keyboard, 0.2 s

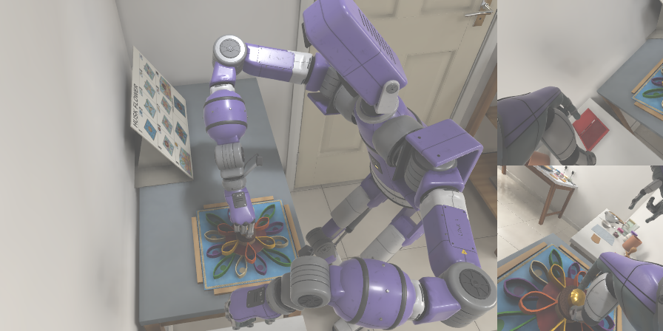R -13 1039 714, 0 100 0, 25 0 -97, 14, tips 14 26 124, 15 66 125, 7 44 63, -10 43 56. L -3 885 388, 0 100 -1, 100 0 -8, 41, tips 15 -8 124, 15 -85 125, 6 -43 74, -10 -41 66. Base. Camera 1106, 0 74 68, 100 1 0

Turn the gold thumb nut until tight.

R> q2 thumb -2 -9 2 index -1 9 2 ring 0 -1 0 L> x1
